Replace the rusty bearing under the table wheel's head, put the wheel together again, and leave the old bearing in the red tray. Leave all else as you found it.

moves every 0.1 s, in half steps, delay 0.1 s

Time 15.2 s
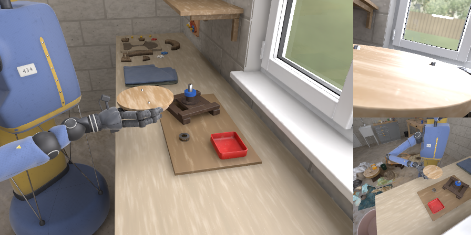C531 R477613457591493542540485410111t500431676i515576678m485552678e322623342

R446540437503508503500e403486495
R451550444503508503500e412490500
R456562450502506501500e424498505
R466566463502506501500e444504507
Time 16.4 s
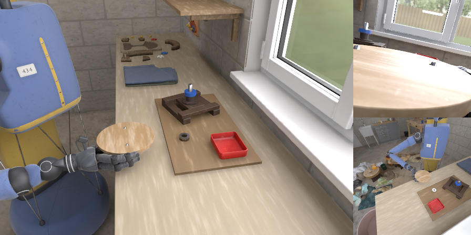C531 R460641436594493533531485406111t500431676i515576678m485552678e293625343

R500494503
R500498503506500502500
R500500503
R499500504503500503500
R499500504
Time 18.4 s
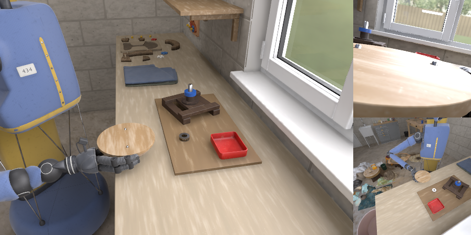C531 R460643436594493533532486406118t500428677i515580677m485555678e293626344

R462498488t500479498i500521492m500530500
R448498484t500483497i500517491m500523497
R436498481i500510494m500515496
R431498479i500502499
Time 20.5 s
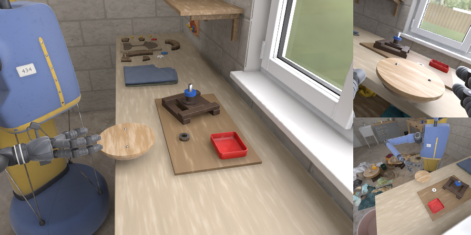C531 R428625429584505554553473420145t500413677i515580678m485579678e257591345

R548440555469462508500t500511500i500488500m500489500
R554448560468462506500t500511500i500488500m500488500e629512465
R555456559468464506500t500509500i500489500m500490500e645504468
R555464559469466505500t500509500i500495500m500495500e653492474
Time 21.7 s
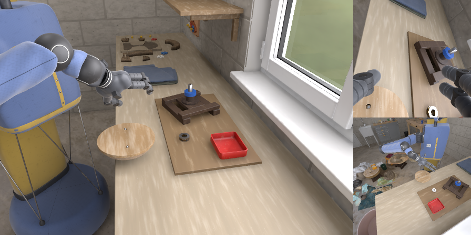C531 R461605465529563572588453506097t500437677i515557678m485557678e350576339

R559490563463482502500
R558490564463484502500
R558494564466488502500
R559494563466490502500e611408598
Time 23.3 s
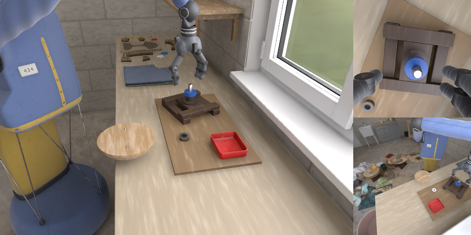C531 R512610515500600502583499556095t500440677i515557678m485558678e428507440

R505502504
hold
hold
hold
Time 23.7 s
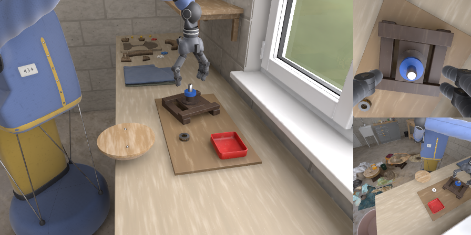C531 R514611516500600500582500557095t500440677i515557678m485558678e429505447

hold
R497498500
hold
hold
R497498500
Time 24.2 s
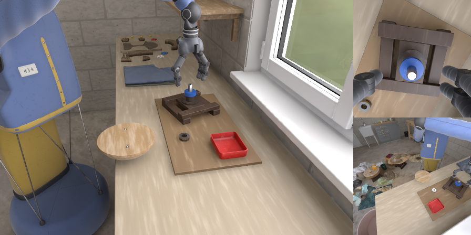C531 R514611516500600500582500557095t500440677i515557678m485558678e429505446

hold
hold
R500512500t500507500i500492500m500493500e502498507
R501526498t500511500i500488500m500488500e501494511
R498534499i500488500m500488500e506506505
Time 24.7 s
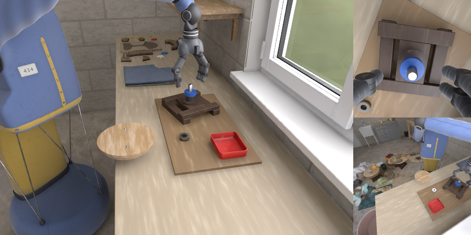C531 R514612515500600500583500556093t500441677i515557678m485557678e429505447

R498534499t500509500i500488500m500488500e510518498
R500532497t500511500i500488500m500488500
R500528500t500511500i500488500m500488500
R499522502t500512500i500488500m500488500
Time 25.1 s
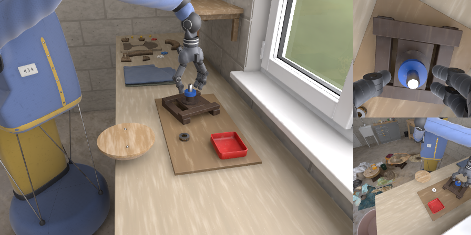C531 R514620515500600500583500556065t500454677i515541678m485542678e430507447

R497514500t500512500i500495500m500495500
R497506500t500506500i500495500m500495500
Rt500502499i500498500m500499500
Rt500503498i500495499m500496499
Rt500507497i500493498m500494498
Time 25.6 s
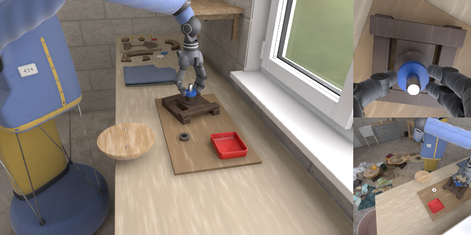C531 R514624515500600500582500557045t500465677i515533678m485533678e431509446

Rt500508498i500493498m500494498
R499492502m500494499
R499480502i500493499
R499464502
R497450500
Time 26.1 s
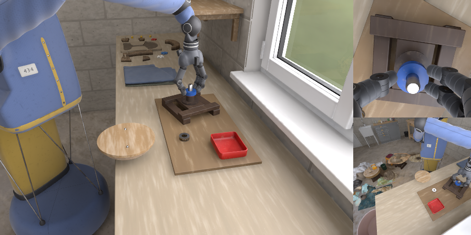C531 R514622515500600500583500557044t500465676i515532678m485531678e430508446

R497444500
R500448497e487472515
R512466481
R525486463
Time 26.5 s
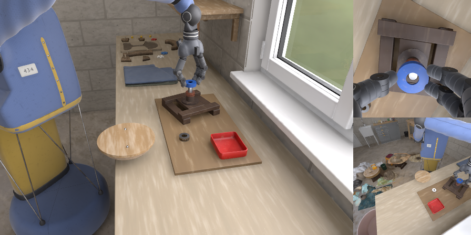C531 R514612514500600500582500557044t500465676i515532678m485531678e427502447

R536510441
R548526425
R550538419498502499500
R547546422e519536487
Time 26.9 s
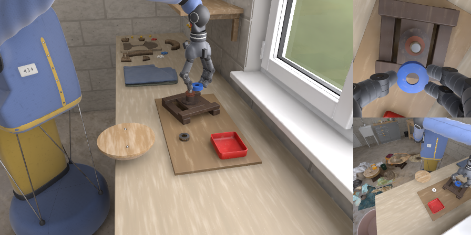C531 R522613502500600500583500556044t500465676i515532678m485531678e428505445

R542558428e522542490
R540568436498500499500e525550490
R531578450
R522578466
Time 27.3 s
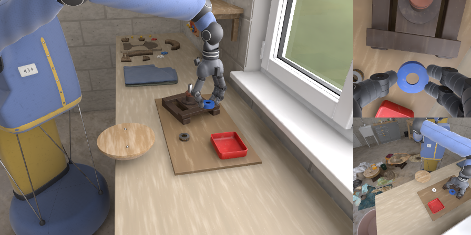C531 R532626486499600500583500556044t500465676i515532678m485531678e432513442

R509566484498500499500
R501548496
R499532502
R499522502
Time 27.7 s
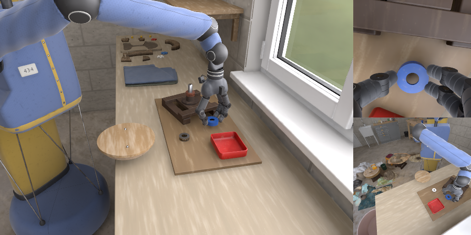C531 R535640481500600500583501556044t500465676i515532678m485531678e436523439

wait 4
Rt500504499i500497499m500497499
R499500502t500501500i500499500m500499500
R499496502t500498500i500502500m500502500
R497492503t500497500i500503500m500503500
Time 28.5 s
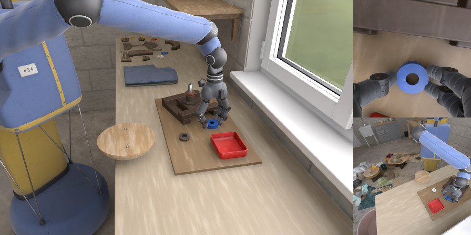C531 R535643481500600499583500556044t500465676i515532678m485531678e437525439

R497478503t500496500i500504500m500504500
R497462503t500493500i500508500m500509500e495480512
R494450510t500485500i500516500m500517500
R486444522t500486500i500516500m500516500
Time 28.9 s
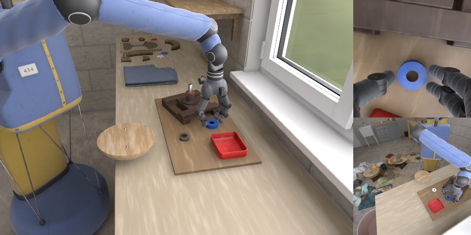C531 R535640481500600500583500556051t500461677i515535678m485534678e436522439

R474438539m500512500
R465436555
R459440565e486462519
R456444571e486464522
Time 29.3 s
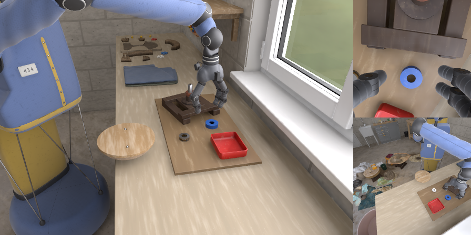C531 R530626489500600499583500556082t500447677i515551678m485551678e432514441

R455450572502500501500e487470521
R455456572
R458460569
R460468564
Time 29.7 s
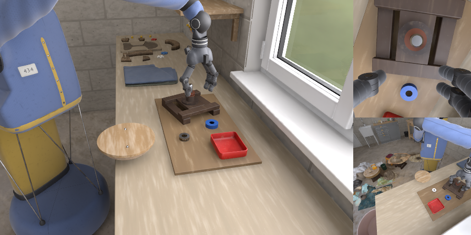C531 R522617502501600499583500556083t500447677i515552678m485552678e428505445

R470484546
R482496530
R490502515502498501500
R496500505
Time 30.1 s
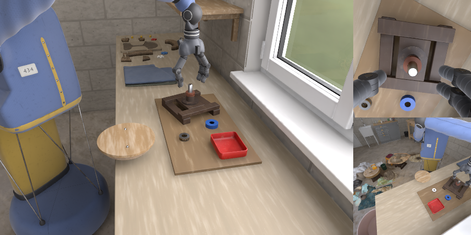C531 R514612514500600499583500556083t500447677i515552678m485552678e428503448

hold
hold
R499512502t500504500i500496500m500496500
R499526502t500512500i500488500m500488500
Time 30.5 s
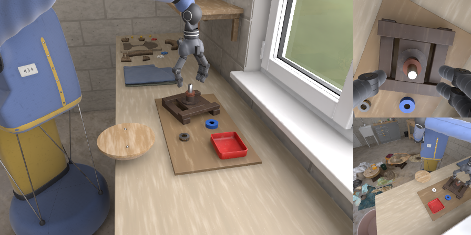C531 R514612515500600500583500556083t500447677i515552678m485552678e428503448

R497534500t500512500i500488500m500488500e511518496
R497534500t500512500i500488500m500488500e511518496
R499530502t500512500i500488500m500488500e511520496
R499526502t500512500i500488500m500488500
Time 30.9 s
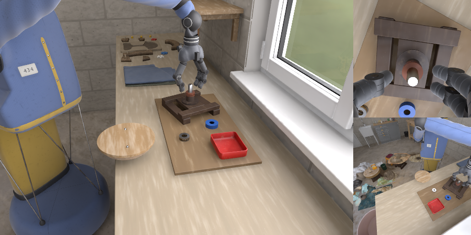C531 R514619515500600500583500556060t500458677i515540678m485541678e430507447

R499520502t500512500i500488500m500488500
R497516500t500501500i500499500m500499500
R497508500t500504499i500497499m500497499
R499502502t500507497i500496498m500496498
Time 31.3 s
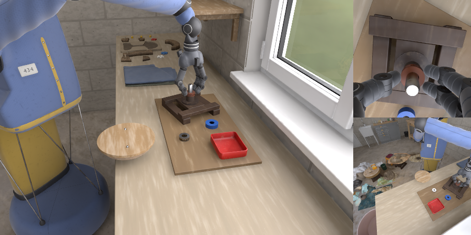C531 R514624515500600500583500556035t500471677i515528678m485528678e431510446

Rt500514496i500489497m500489497
Ri500491498m500491498
R499496502
R499488502
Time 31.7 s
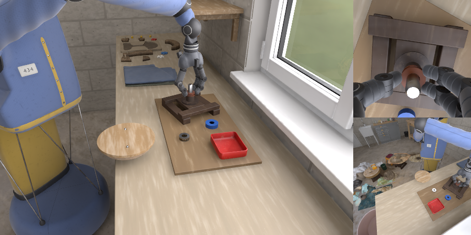C531 R514625515500600500583500556030t500473676i515525677m485526677e431510446

R499478502
R499462502
R499448502
R500442500
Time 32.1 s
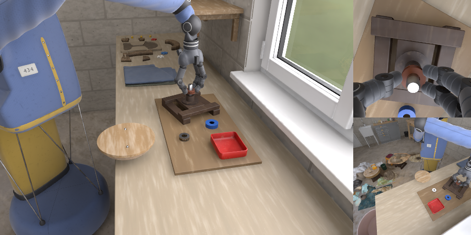C531 R514621515500600500583500556030t500473676i515525677m485526677e430508446

R502442494500498500500e485470511
R510458474500494500500e486476504
R519476451500488500500e491488492
R531502426500482500500e497504482
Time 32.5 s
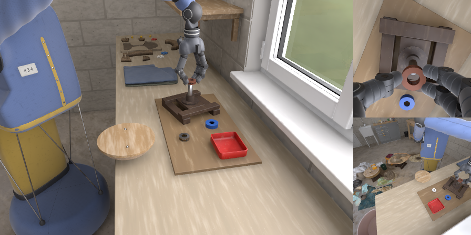C531 R515610512500600500581500558030t500473676i515526677m485526677e427501447

R539516410498476499500e501510477
R541526405500472500500e504516477
R539528404500470500500e506516478
R539528404498470499500e506518481
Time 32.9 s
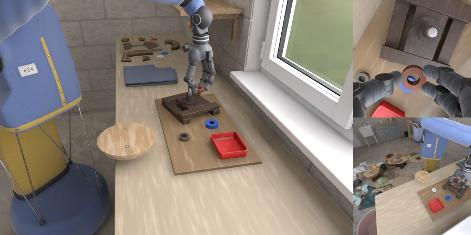C531 R523613494499600500570500571030t500473676i515526677m485526677e426502442

R541526405498470499500e508522485
R539528407498468499500e509524489
R539528407498468499500e512528489
R541526405497470497500e519542482
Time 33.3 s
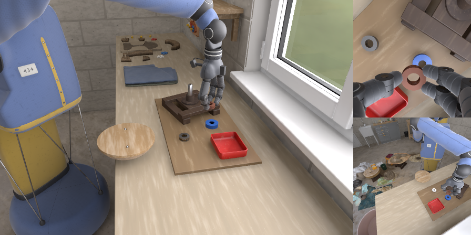C531 R532620473499600501551500586030t500473676i515526677m485526677e427506439

R539528407498472499500e524560476
R538530408498474499500e528572474
R534532416498478499500e526568483
R523532440498486499500e521550494
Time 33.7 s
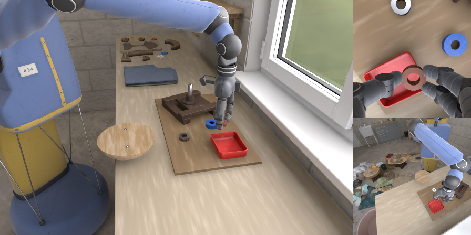C531 R540626454499600501534499594030t500473676i515526677m485526677e431517433

R512530468498492499500e516536500
R505516491e511524502
R500504500498498499500
hold
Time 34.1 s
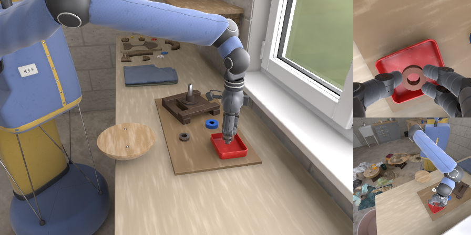C531 R545633443500600501524499597030t500473676i515526677m485526677e434524432

R497496503498500499500
hold
hold
R502512501
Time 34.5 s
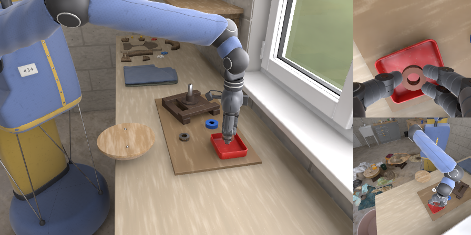C531 R545633443500600500523500597030t500473676i515526677m485526677e434523431

R503528503499498502500e516542503
R503536503e519548503
R500532503e514540499
R499522502
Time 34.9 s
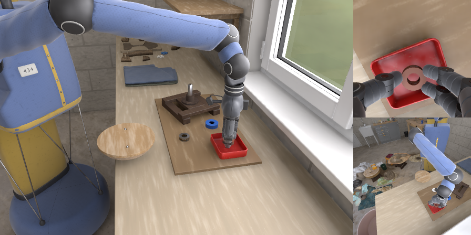C531 R546638443500600500523500597030t500473676i515526677m485526677e436529431

R497516500
R499508502
hold
hold
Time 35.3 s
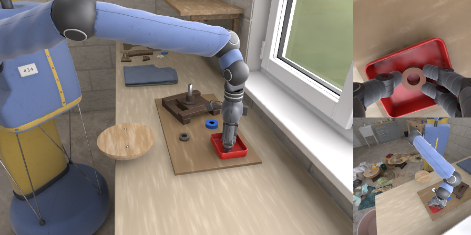C531 R546642443500600500523500597030t500473676i515526677m485526677e436532430

Rt500505499i500496499m500496499
R497498503t500500499i500499500m500499500
R497496503t500498500i500502500m500502500
R499490502t500497500i500503500m500503500
R499474502t500497500i500505500m500504500
R496458505t500492500i500508500m500508500
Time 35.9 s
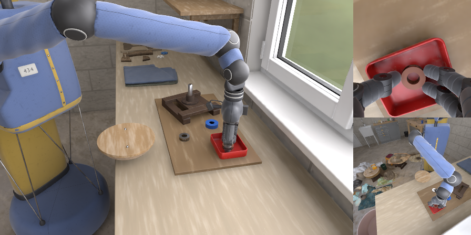C531 R546642443500600500523500597034t500471676i515527677m485528677e436531430

R485452508t500484500i500516500m500516500
R470456513t500483501i500517501m500517501
R441464522500502500500
R416476532e455458436
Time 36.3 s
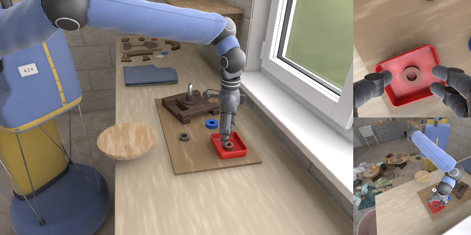C531 R541632445500600499523500597067t500455676i515544678m485544678e433525428

R402488536500504500500t500498500i500502500m500502500e452464431
R399500539502504501500e455478434
R402508539502504501500e461490439
R409516537502504501500e468498448
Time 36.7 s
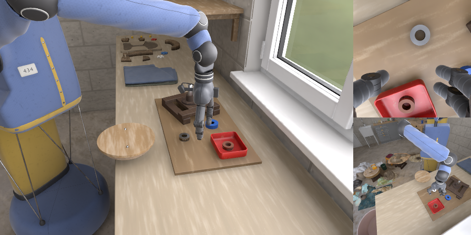C531 R520630452501600499525500597074t500451677i515547678m485547678e422515413

R430520529
R454522519
R478514513
hold
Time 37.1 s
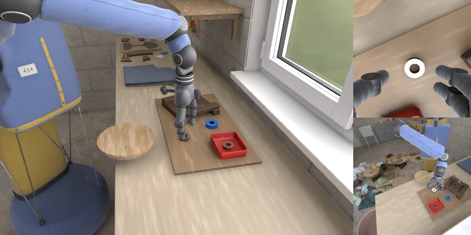C531 R507635457501600500527500596074t500451677i515547678m485547678e416515404

R499498502502502501500
hold
hold
R499512504t500504500i500496500m500496500
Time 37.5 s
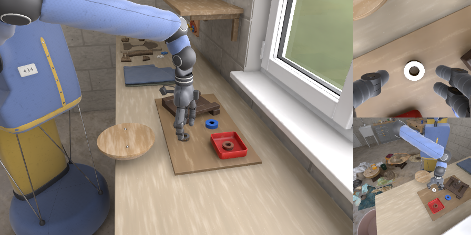C531 R507635457501600500528499596074t500451677i515547678m485547678e416516403

R499524507t500512500i500488500m500488500
R500528506t500512500i500488500m500488500
R502524504t500512500i500488500m500488500
R499520504t500512500i500487500m500487500
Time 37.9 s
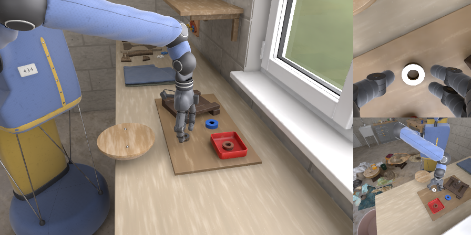C531 R507640458500600500528500596053t500462677i515537678m485537678e417519403

R497516503t500512500i500487500m500487500
Rt500503499i500497499m500497499
R500500503t500506498i500496498m500496498
Rt500510497i500494498m500493498
